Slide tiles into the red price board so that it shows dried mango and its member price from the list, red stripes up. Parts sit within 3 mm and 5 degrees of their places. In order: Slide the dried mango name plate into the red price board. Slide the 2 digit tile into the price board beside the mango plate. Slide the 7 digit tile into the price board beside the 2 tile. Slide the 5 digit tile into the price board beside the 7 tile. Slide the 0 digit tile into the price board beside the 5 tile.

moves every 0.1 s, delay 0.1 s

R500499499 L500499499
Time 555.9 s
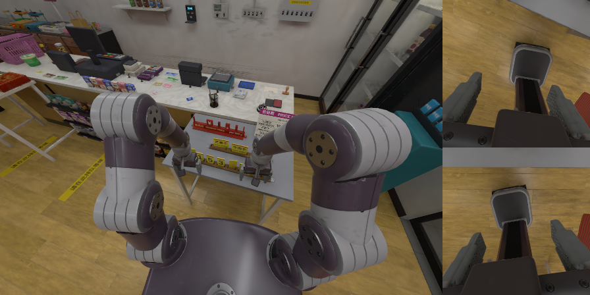C551 R535649325500600499599500488094e544538283 L461658340500600499599500489094e459542302

R500496499 L500496499
R500490499e500491499 L500489499e500491499
R500481498e500482499 L500481498e500482499
R500476498e500477499 L500476498e500477500
R501477498e500478500 L500477498e500478500
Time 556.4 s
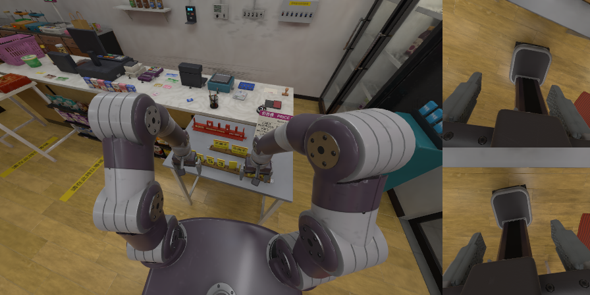C551 R535648325500600499599500488094e544537282 L461657340500600499599500489094e458542301

R501481499e500480503 L501481499e500480502
R500489499e499486504 L501489499e500487504
R500496499
hold
hold
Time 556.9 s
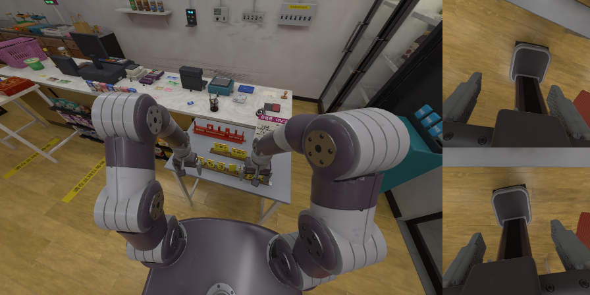C551 R535649325500600499599499488094e544538283 L461658340500600499599500489094e459542302

hold
hold
B503501499
B510502497
B521504493
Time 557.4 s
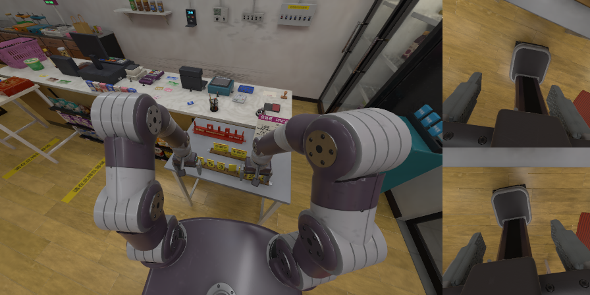C551 R535649326500600499599500488094e544538284 L461658341500600499599500489094e459542303

B531506489
B541508486
B548509484
B555510482
B559511480
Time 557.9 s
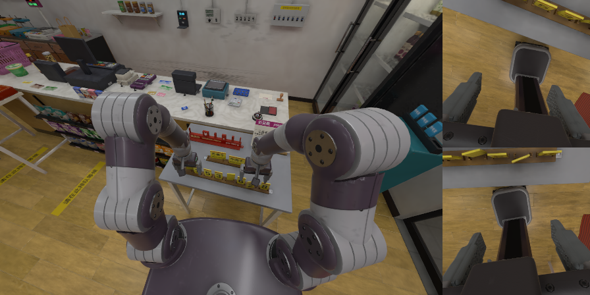C551 R535649325500600499599500488094e544538283 L461658340500600499599500489094e459542302

B561511479
B561511479
B560511480
B557510481
B552509483
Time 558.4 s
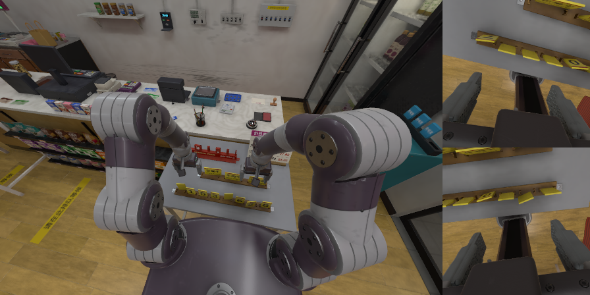C551 R535649325500600499599499488094e544538282 L461658340500600499599500489094e459542301

B545508485
B537507488
B527506491
B516504494
B506501497
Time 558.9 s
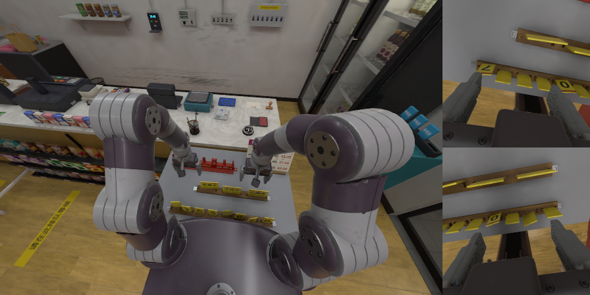C551 R535649324500600499599499488094e544537280 L461658339500600499599500489094e459542299

hold
L501498497
hold
hold
hold
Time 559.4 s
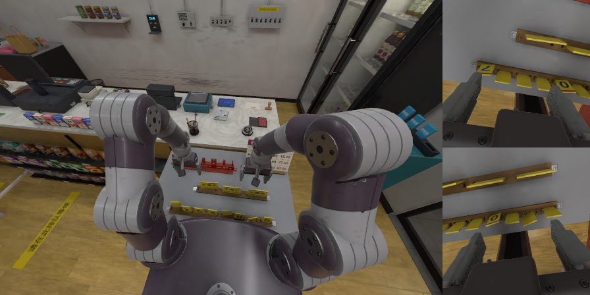C551 R535649325500600499599500488094e544538284 L461658340500600499599500489094e458542302

hold
hold
hold
hold
R501499498 L501500499500501500460
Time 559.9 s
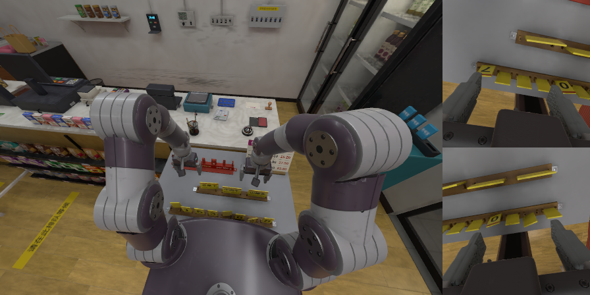C551 R535649325500600499599500488094e544538283 L461658340500600499599500489094e459542302

R506500499 L502504501501506500460
R513500499 L503509502501512500460
R525499498 L507517504501523500482
R537499496 L510525507500534500500
R546499495 L512531508500542501500
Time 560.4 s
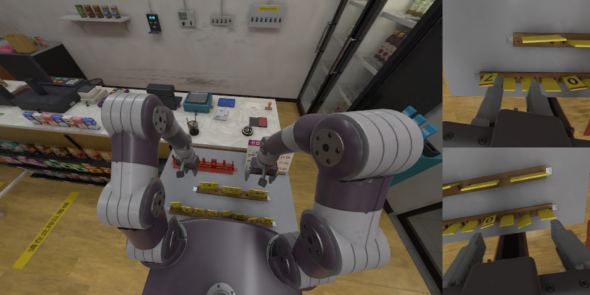C551 R545649324500600499599500488094e548537282 L464665342500600500590500457036e461547308

R550500495 L513533508501545501500
R551500495 L514534509501546500500
R551499494 L513534509500546500500
R550499494 L511532508500546500500
R550499494501500498500 L510530507501545500500
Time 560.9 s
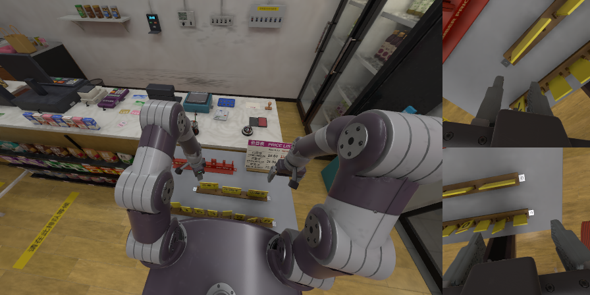C551 R571649322499600499599501488094e558537281 L470684347499600499529499404036e466561322

R547499495 L508530505501534499500
R542500495 L506530503501521500500
R531500496 L503524502501510500500
R520499497 L501516501
R509499498 L500508500
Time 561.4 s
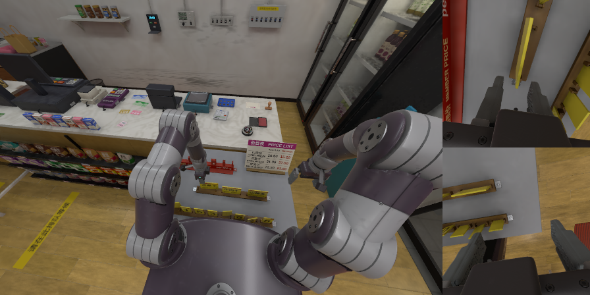C551 R589649321499600500599501488094e566539281 L473697349500600500493499400036e469573329

hold
L499499499
R499499498500500500500
hold
hold
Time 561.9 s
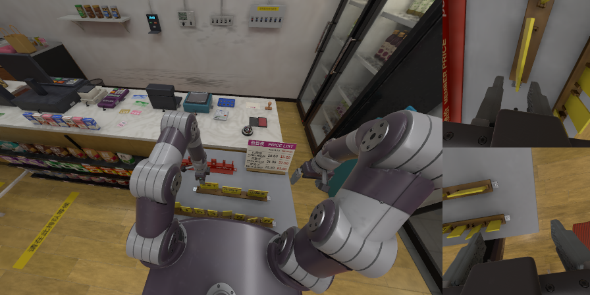C551 R590649320500600500599500488094e567539282 L473698349500600500493500400036e469573330

hold
hold
R498498499 L499499498
hold
hold
R499499498 L499499499
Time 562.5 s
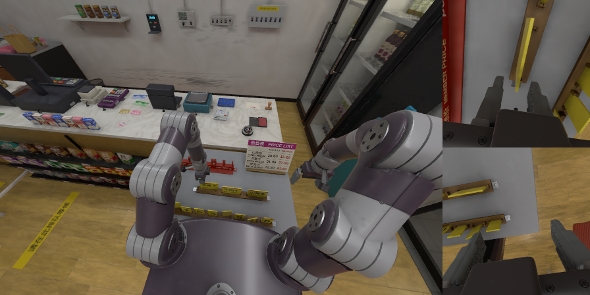C551 R590649320500600500599500488094e566539281 L473698349500600500493500400036e469573329

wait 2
L500505497
L500511495
L500519495
L500523496
L500521497
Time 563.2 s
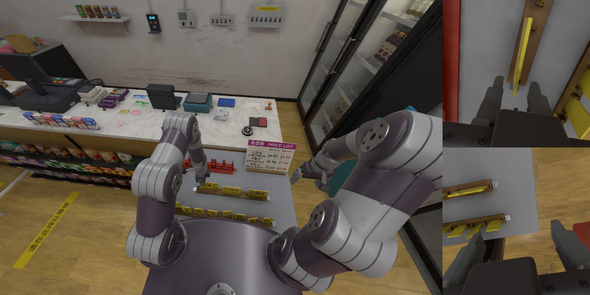C551 R590649320500600500599500488094e566539281 L473704348500600500493500400036e470580332

L500515499
L500508499
hold
hold
L499499499500500500464
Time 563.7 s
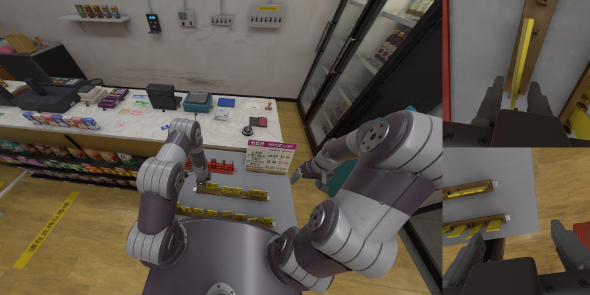C551 R590649320500600500599500488094e566539281 L473710347500600500493500400036e470584333

hold
hold
hold
L499498499
L499492499
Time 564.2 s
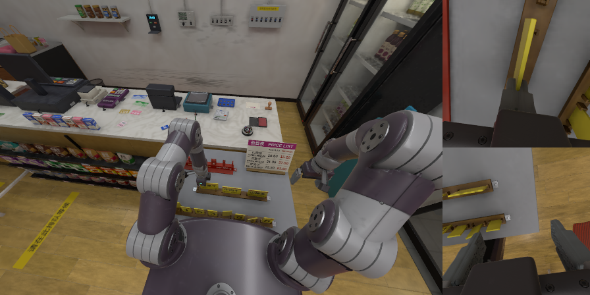C551 R590649320500600500599500488094e566539281 L473710347500600500493500400004e470583333

L500483499
L500470499
L499459499
L498451499
L495448502
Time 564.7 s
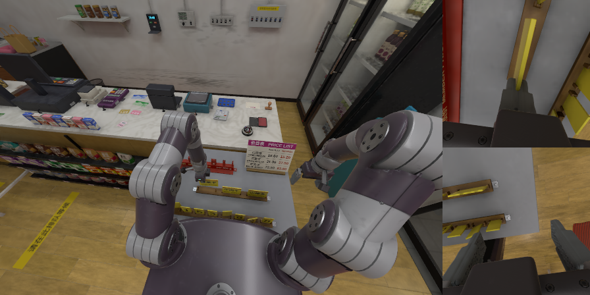C551 R590649320500600500599500488094e566539281 L473693347500600500493500400004e469569326

L484455513
L472467524
L463480534500501500500
L459490538
L457494539500502501500
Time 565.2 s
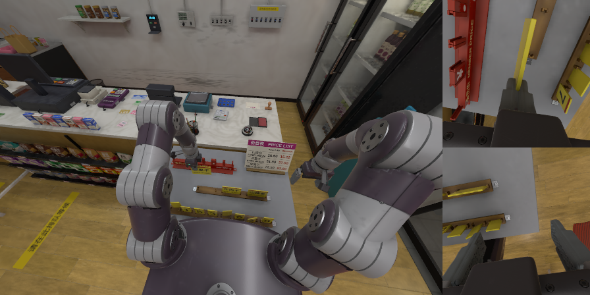C551 R590649320500600500599500488094e566539282 L459678361501600500492500400004e458561324

L458494538
L458494537501501501500
L458494537501501500500
L458494538501502500500
L459494538
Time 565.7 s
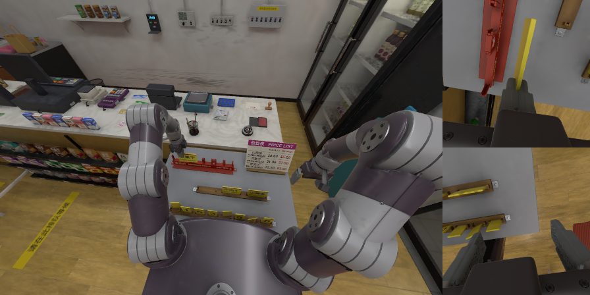C551 R590649320500600500599500488094e566539281 L438675382501600499489500401004e445570331

L462496536501501501500
L466499531501501501500
L475508522
L484516514
L492519507
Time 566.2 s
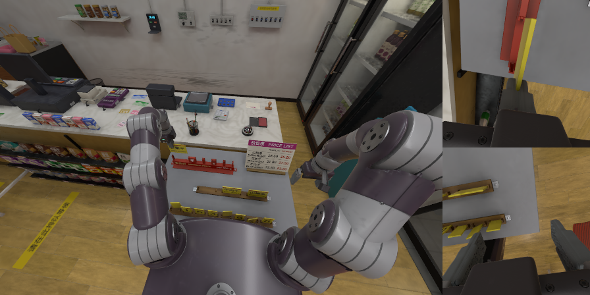C551 R590649320500600500599500488094e567539281 L423678396500600500488500401004e438584338

L497517502
L500510499
L500503499
hold
hold
hold
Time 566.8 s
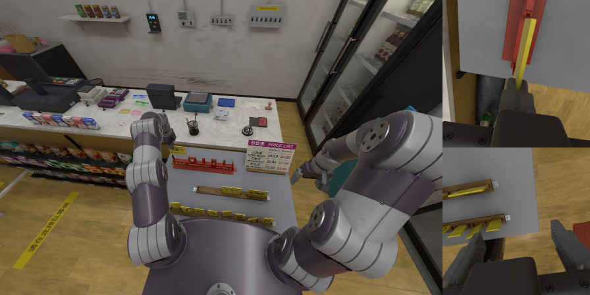C551 R590649320500600500599500488094e566539281 L422683397500600500488500401004e437589339

hold
L501499498
hold
hold
L501498499
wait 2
L500500498
L501502498
L502504498
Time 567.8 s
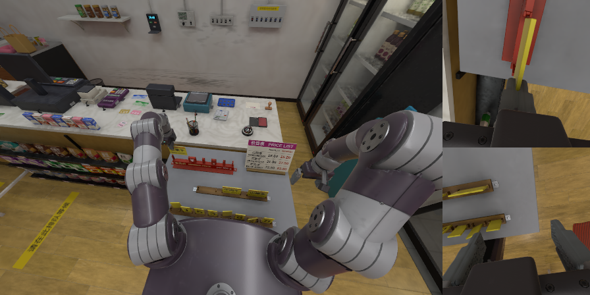C551 R590649320500600500599500488094e566539281 L422683396500600500488500401004e437589339

L503504498
L503504498
L503504498
L502505498
L501505498
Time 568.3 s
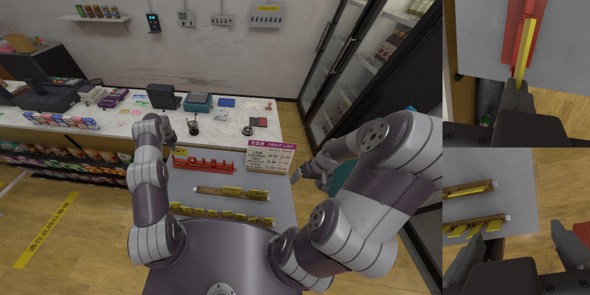C551 R590649320500600500599500488094e566539281 L424686396500600500488500401004e438590339

L501505498
L501504498
L500504499
L500504499
hold
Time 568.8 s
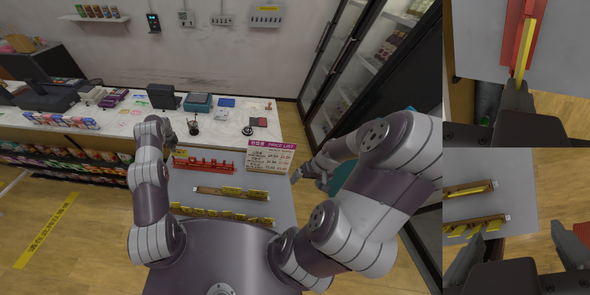C551 R590649320500600500599500488094e566539281 L424689396500600500488500401004e438592340

hold
hold
L500506498
L500513499
L500519499
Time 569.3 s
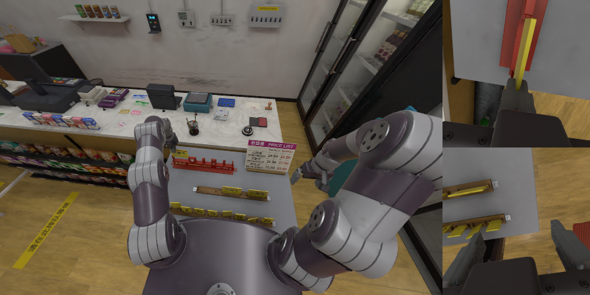C551 R590649320500600500599500488094e566539281 L424692396500600500488500401004e437595340

L500520499
L501518499
L501513499
L500508499
L500503499
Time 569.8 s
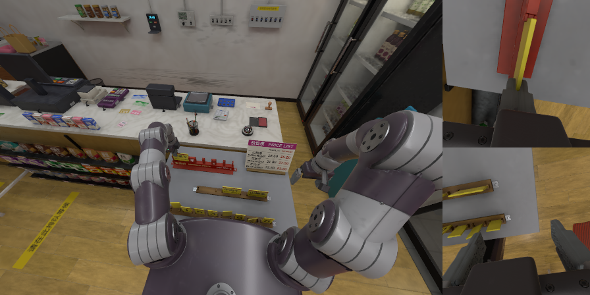C551 R590649320500600500599500488094e566539281 L424701396500600500488500401004e437602341

L500501499
hold
hold
L500499499
hold
R500499499
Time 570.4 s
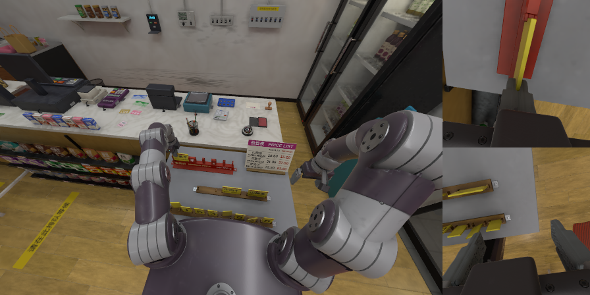C551 R590649320500600500599500488094e566539281 L424701396500600500488500401004e437602342

hold
L500499499500500500526
hold
hold
hold
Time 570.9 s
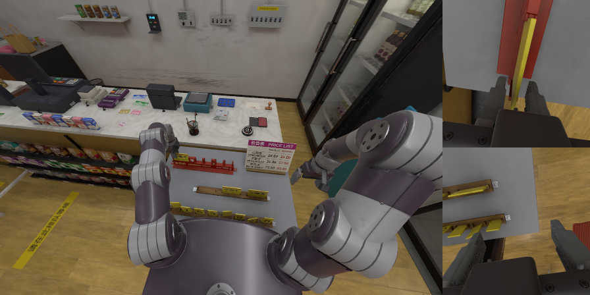C551 R590649320500600500599500488094e566539281 L424701396500600500488500401030e437602342

L500497499
L500491498
L501481497
L503467497
L509464491
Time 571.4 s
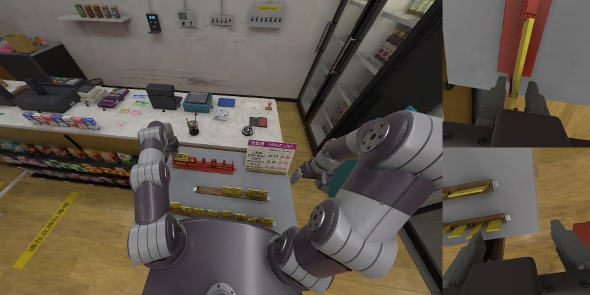C551 R590649320500600500599500488094e567539281 L424696396500600500488500401030e438595340

L523474480
L535487470500500500506
L541496465
L544500463499499500500
L544502463499498499500
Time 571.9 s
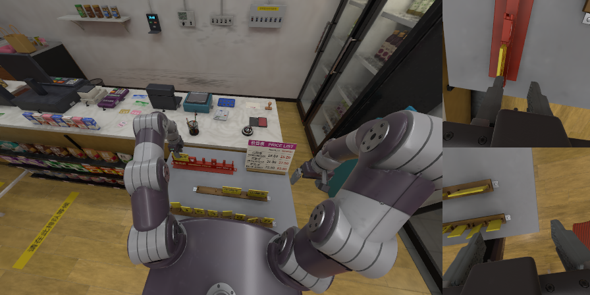C551 R590649320500600500599500488094e566539281 L439687384500600501488501401036e447577335

L544502463499497499500
L543503462499497499500
L543503462500497500500
L544503462500496500500
L544502462499496499500
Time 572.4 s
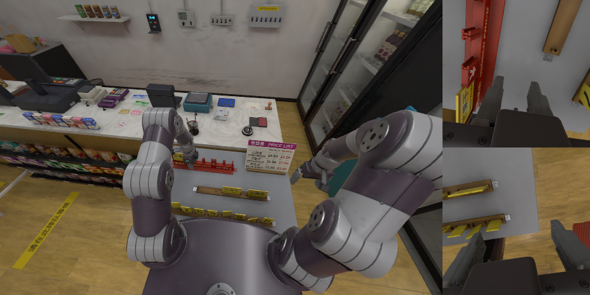C551 R590649320500600500599500488094e566539281 L462688364499600501493501400036e461569329

L544502462499497499500
L543503463499497499500
L543503463500497499500
L544503463500496499500
L544503462499496499500
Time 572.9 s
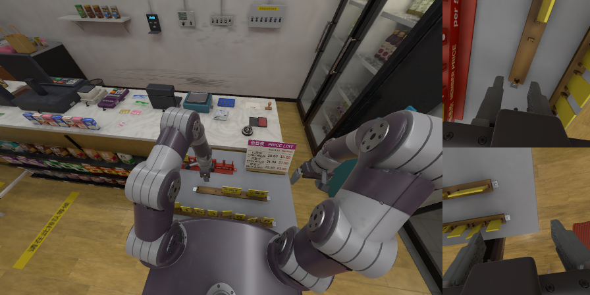C551 R590649320500600500599500488094e566539281 L484690345499600501499501400036e478566321

L544503462499497499500
L543503462499497499500
L543502462500496499500
L544502462500496499500
L544503462499497499500
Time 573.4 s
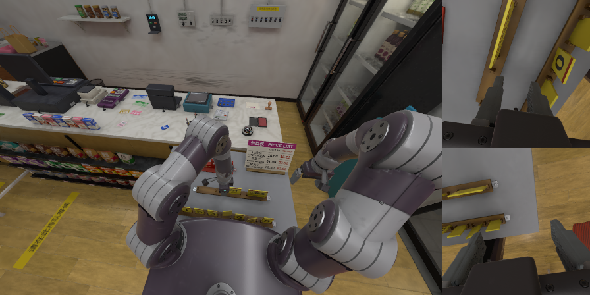C551 R590649320500600500599500488094e566539281 L507691326499600501506501400036e496567309

L543503462499497499500
L543503462499497499500
L543503462499496499500
L542504463499496499500
L539509466499497499500
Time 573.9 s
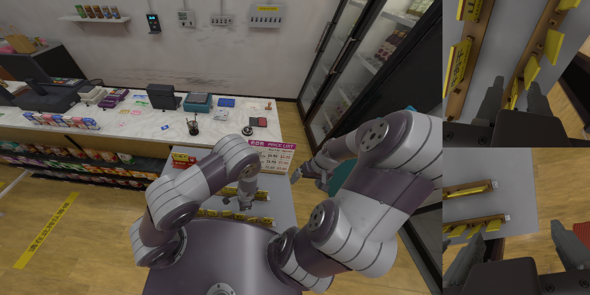C551 R590649321500600500599500488094e566539282 L529693307499600500513501401036e511570294

L531514472499498499500
L518516483
L507514493
L501508498
L499502500500500499500
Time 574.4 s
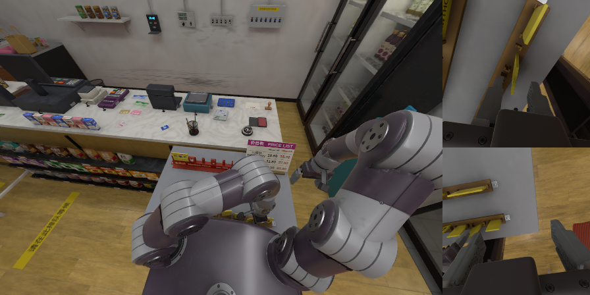C551 R590649321500600500599500488094e565539282 L540700298499600500515500401036e518577289

hold
hold
hold
hold
L498500499
hold
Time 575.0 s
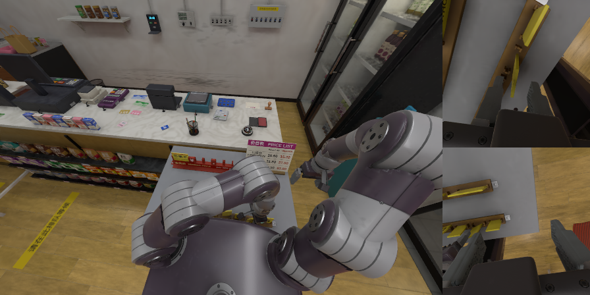C551 R590649321500600500599500488094e566539282 L540700298500600500515500401036e518577289

hold
hold
L496503499
L494508498
L494515498
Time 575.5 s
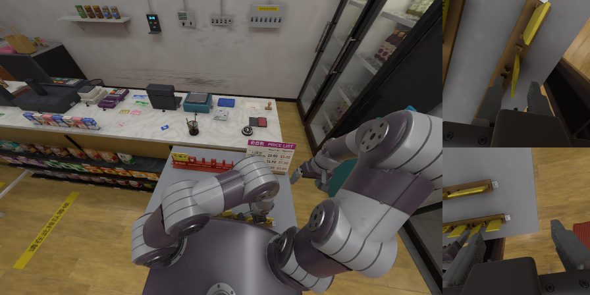C551 R590649321500600500599500488094e566539282 L539702298500600500515500401036e518578290

L497519499
L498517499
L499512500
L499506500
L499502499
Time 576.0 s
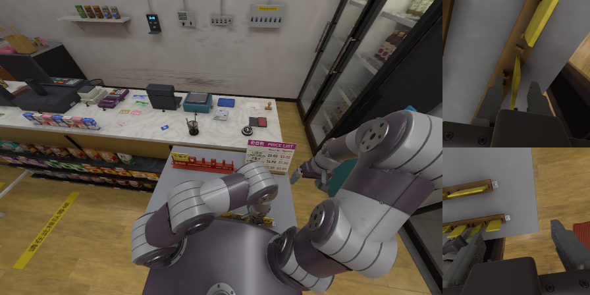C551 R590649321500600500599500488094e566539282 L538710298500600500515500401036e520585291

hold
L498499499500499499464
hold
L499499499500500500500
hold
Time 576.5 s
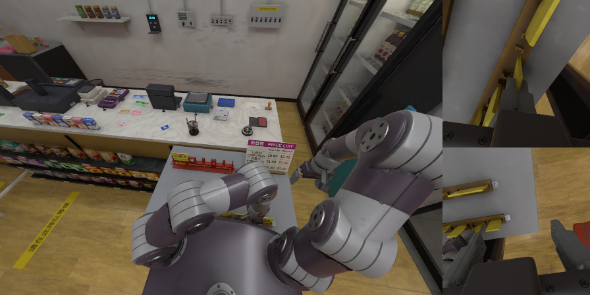C551 R590649321500600500599500488094e566539282 L538710297500600500516500401004e520585291

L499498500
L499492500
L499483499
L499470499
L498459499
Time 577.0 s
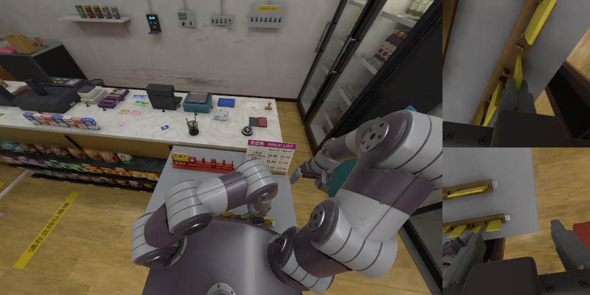C551 R590649321500600500599500488094e566539282 L538703298500600500516500401005e518579290

L497451500
L494448504
L484457517500501501500
L474470531500503501500
L467484540500504501500
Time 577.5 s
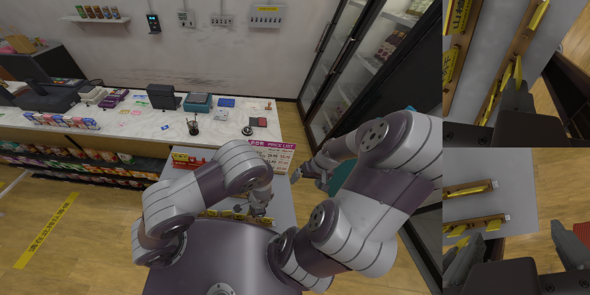C551 R590649321500600500599500488094e566539282 L533681305500600500514500401004e505560291

L464493544500504500500
L462498545501504500500
L462498544501503501500
L462498544501503501500
L462498544501504501500
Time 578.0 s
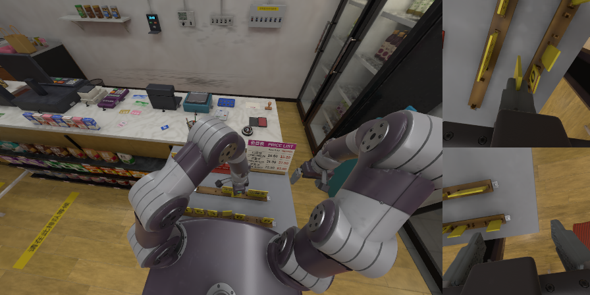C551 R590649320500600500599500488094e566539281 L515679328501600499507499400004e492558305

L461497544501504501500
L461497544501504501500
L462498544501504501500
L462498544501504501500
L462497544501504501500
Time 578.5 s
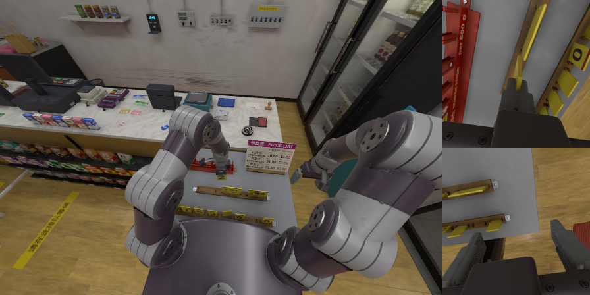C551 R590649320500600500599500488094e566539281 L496678351501600499499499400004e480561317

L462497545501504501500
L462498545501504501500
L462498544501503500500
L462497544502503500500
L463497543501504501500
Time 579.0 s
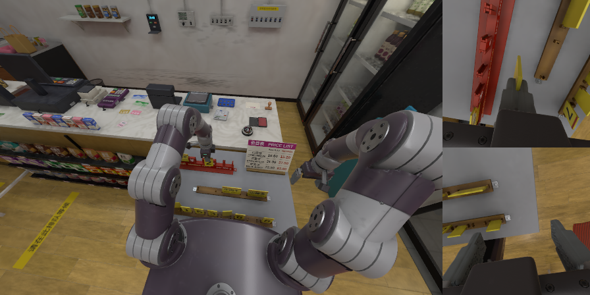C551 R590649320500600500599500488094e566539281 L477676374501600499493499400004e467567328

L466499539501504501500
L471502534501504501500
L478510525
L485518517501501500500
L492521508
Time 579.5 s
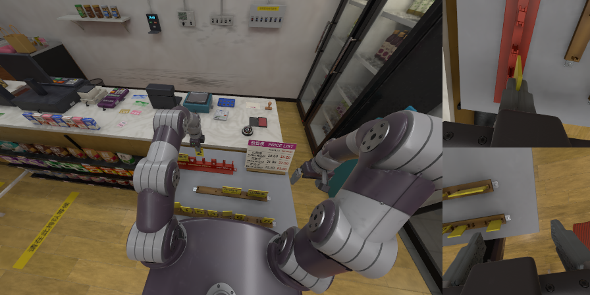C551 R590649320500600500599500488094e566539281 L464680390500600499487499401004e460579336

L497517502
L499510499
L500503499
hold
hold
L498500499
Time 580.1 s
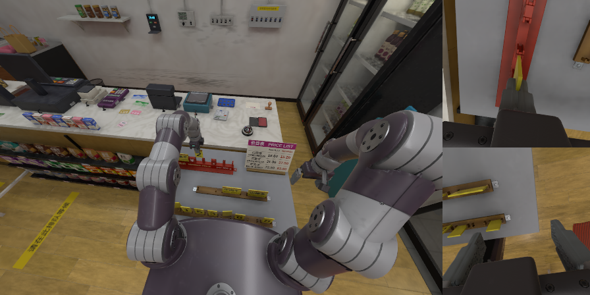C551 R590649320500600500599500488094e566539281 L463685391500600500487500401004e460582338

L496501498
L495501498
L496502498
L498504499
L499505499
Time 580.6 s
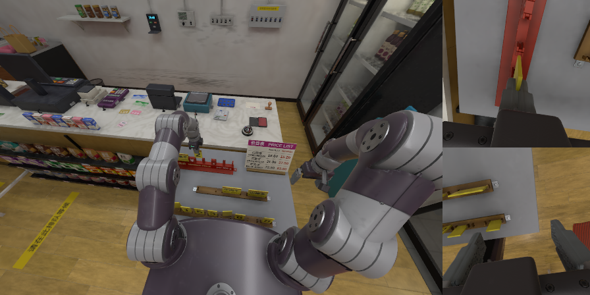C551 R590649320500600500599500488094e566539281 L462687391500600500487500401004e459583338

L500505499
L500505499
L500504499
hold
hold
